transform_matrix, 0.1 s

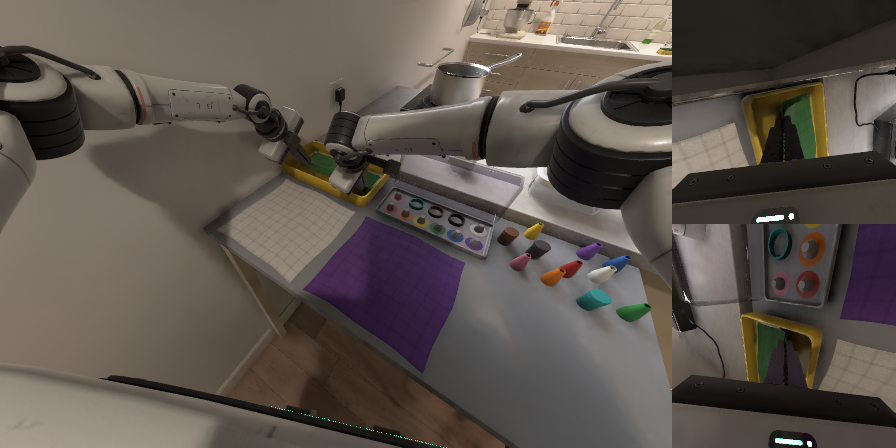R 652 33 37, 58 -10 -80, -71 42 -57, 3. L 733 214 39, 54 -20 -82, 74 -34 58, 4. Base. Head 10 48. Camera 148 14 425, 66 12 -74, 17 -98 0
right matrix: -0.399 -0.707 0.585 0.652 -0.900 0.424 -0.102 0.033 -0.176 -0.567 -0.805 0.037; gripper: 0.003
left matrix: 0.396 0.741 0.543 0.733 0.917 -0.342 -0.203 0.214 0.036 0.578 -0.815 0.039; gripper: 0.004
base: 0.000 0.000 0.000
head: 0.175 0.838

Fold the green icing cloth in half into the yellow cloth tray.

right matrix: -0.396 -0.711 0.581 0.652 -0.902 0.420 -0.100 0.033 -0.173 -0.564 -0.807 0.037; gripper: 0.005
left matrix: 0.396 0.746 0.535 0.732 0.917 -0.344 -0.200 0.215 0.035 0.570 -0.821 0.038; gripper: 0.005
